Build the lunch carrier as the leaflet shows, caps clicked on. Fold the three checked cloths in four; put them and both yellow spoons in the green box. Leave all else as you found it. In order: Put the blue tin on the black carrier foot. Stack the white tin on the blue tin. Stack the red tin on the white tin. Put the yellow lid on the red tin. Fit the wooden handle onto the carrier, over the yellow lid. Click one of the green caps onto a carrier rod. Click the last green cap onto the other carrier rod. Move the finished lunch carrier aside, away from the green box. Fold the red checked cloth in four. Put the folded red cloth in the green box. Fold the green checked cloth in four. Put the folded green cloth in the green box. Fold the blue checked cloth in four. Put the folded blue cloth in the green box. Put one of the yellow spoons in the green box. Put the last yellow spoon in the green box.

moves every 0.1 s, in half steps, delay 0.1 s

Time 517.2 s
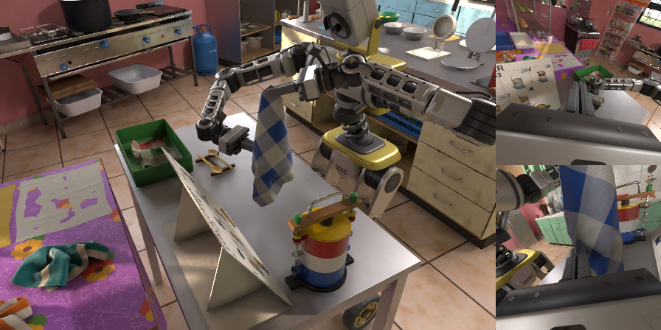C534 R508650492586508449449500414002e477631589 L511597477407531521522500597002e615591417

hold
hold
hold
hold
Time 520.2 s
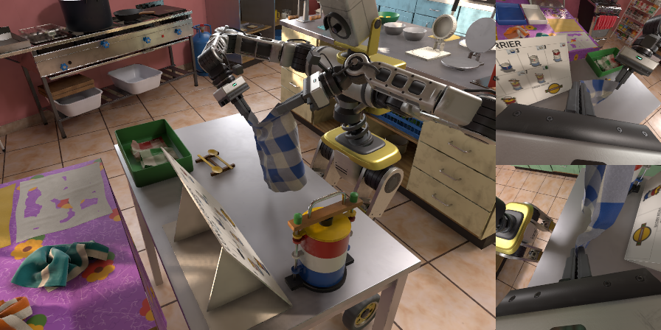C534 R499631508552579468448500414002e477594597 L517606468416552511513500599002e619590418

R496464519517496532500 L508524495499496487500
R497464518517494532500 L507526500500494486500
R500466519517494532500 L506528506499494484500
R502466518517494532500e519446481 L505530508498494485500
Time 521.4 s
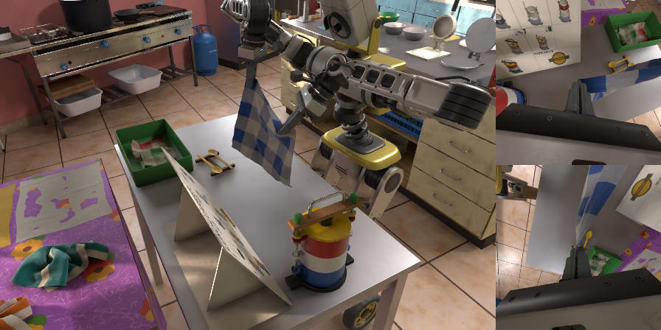C534 R499608519485599506460500408002e489563585 L520624473438578499499500600002e603583419

R504470510512494530500e550448490 L498524532503492482500e447472521
R504472510511494529500e551450492 L499524529501492483510
R501478506509494522500e537466491 L499518524499494487509
R499486503507496515500 L498512515501494490517
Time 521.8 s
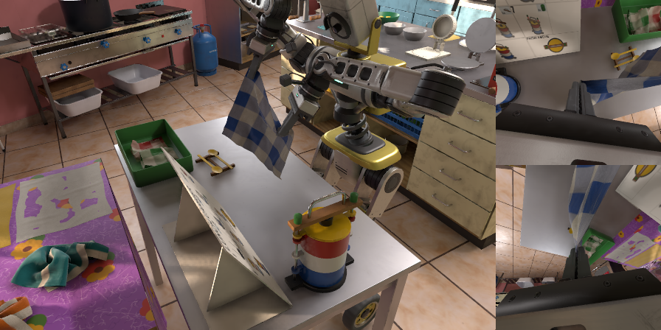C534 R500602521462592514464499407002e499553583 L520629480450586497493500600008e591577424

R500492500504498510500 L498506508501496494500
L499502503500496496513
R501498502 L501500502500496496500
R501498502500500500500 L500500500502494496506
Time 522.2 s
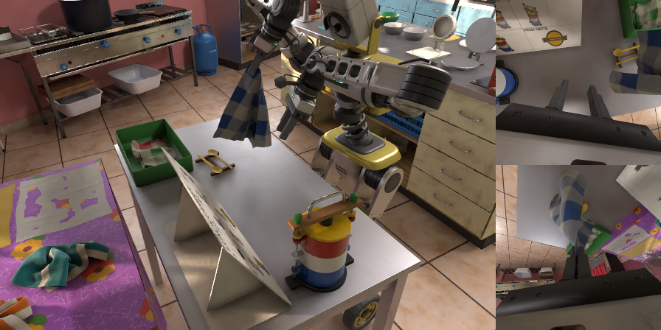C534 R500600522455588516466500406002e502550581 L520631482455589495489500599038e586575426

R500498500 L503502498505490492500
L510504494505484490500
L513506490508476486500
L514508489508472483500
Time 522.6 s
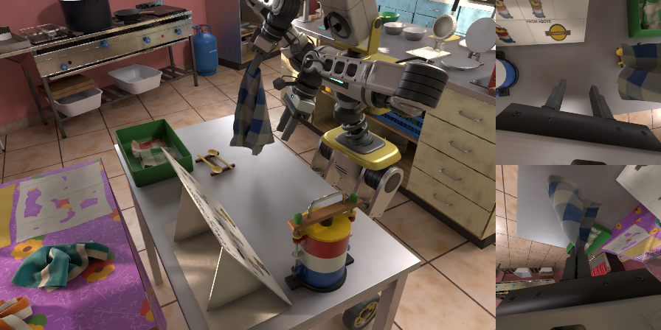C534 R500599522455588516466500406002e502550581 L521632481460592494481498598044e585575427

L516510488510470482500
L519508488510470482500
L519508488510470482500
L517508489510470482500
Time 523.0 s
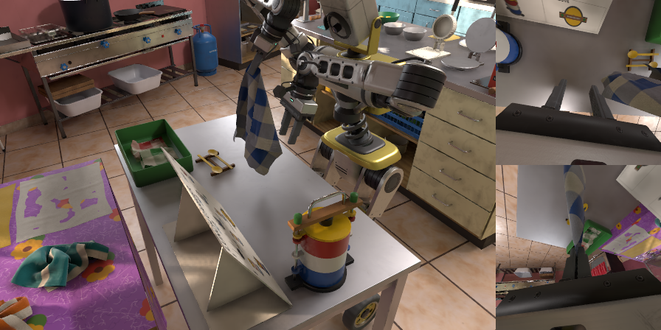C534 R500599522455588516466500406002e502550581 L524633479474596493459496591044e584575427

L514508489510470482500
L517508489507470481500e500498500
L517506489510470482500e501498502
L515506493511472484500
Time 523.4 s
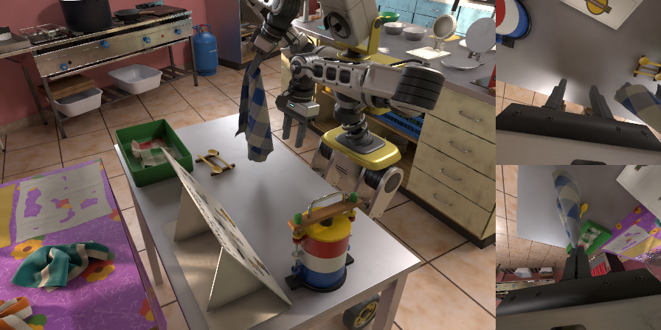C534 R500599522455588516466500406002e502550581 L528635476489599496439497579044e584576427

L514508496514472484500
L512508500516472488500
L508508505518472491500
L505510508521472492500
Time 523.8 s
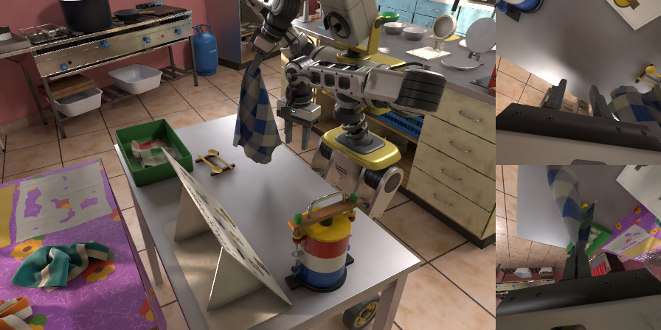C534 R500599522455588516466500406002e502550581 L531637475501600505423497564044e585578425

L504508510522472491500
L505508508522472491500
L506508510522474493500e520512490
L505508511522474493500
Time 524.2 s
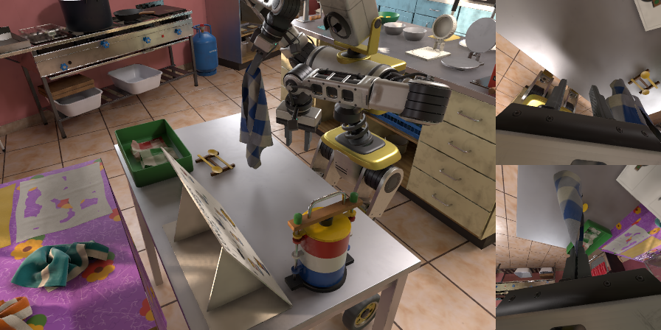C534 R500599522455588516466500406002e502550581 L532639477505598522411494545044e588582422

L504508510521472492500
L503508508521472492500
L504508510522472493500
L504508510522472493500
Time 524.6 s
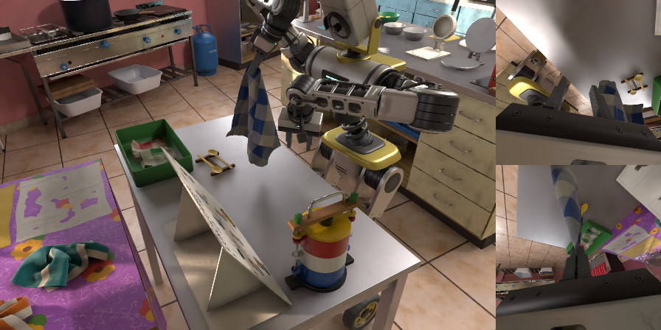C534 R500599522455588516466500406002e502550581 L533640479504592538403494525044e592586420

L504506510521472492500
L504506510522474493500
L502508511524474497500
L500508512525474499500
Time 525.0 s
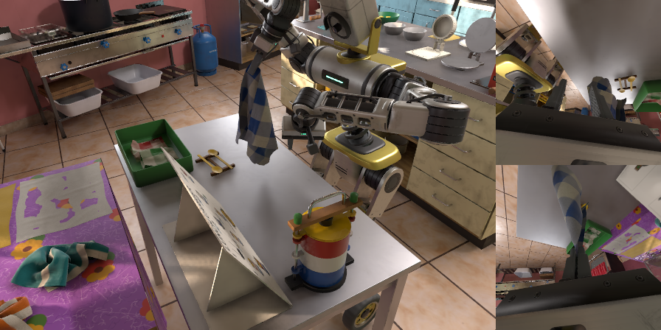C534 R500599522455588516466500406002e502550581 L534642481499585553400497503044e597591417

R500500500501500502500 L501508516527476502500
L501508516528478506500e543524494
L501506516526478507500
L498506515526478507500
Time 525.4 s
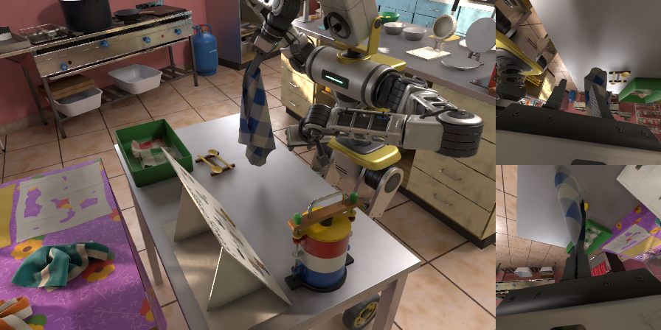C534 R500599522454587517466500406002e502550581 L534644485487572568401498484044e605597415

L499508517528478506500
L500506514528478506500
L501506513526478507500
L500506512523480507500
